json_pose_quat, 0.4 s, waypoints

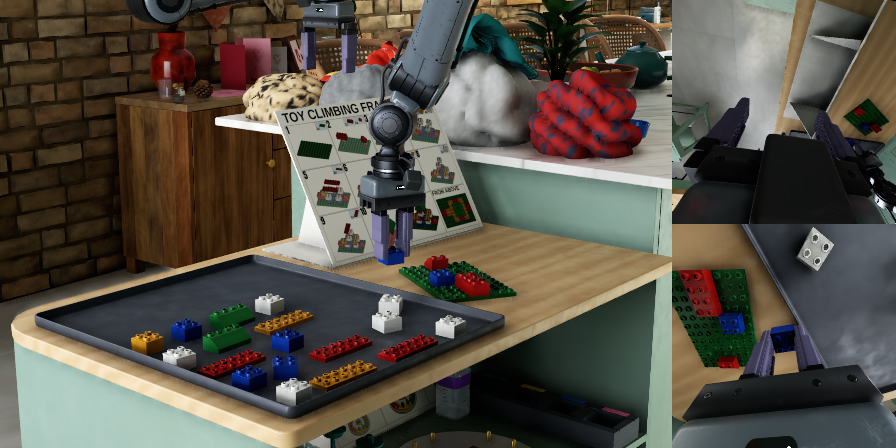R 273 -272 74, 0 0 -100, -94 33 0, 30. L 546 118 326, 0 0 -100, 0 -100 0, 94. Base. Camera -1076 -1389 540, 72 66 -24, 68 -74 0
{"right": {"position": [0.273, -0.272, 0.074], "rotation": [0.000, -0.578, 0.816, 0.001], "gripper": 0.030}, "left": {"position": [0.546, 0.118, 0.326], "rotation": [0.000, -1.000, 0.000, 0.000], "gripper": 0.094}, "base": [0.000, 0.000, 0.000]}

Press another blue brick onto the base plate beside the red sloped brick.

{"right": {"position": [0.361, -0.264, 0.070], "rotation": [0.000, -0.519, 0.855, 0.002], "gripper": 0.021}}
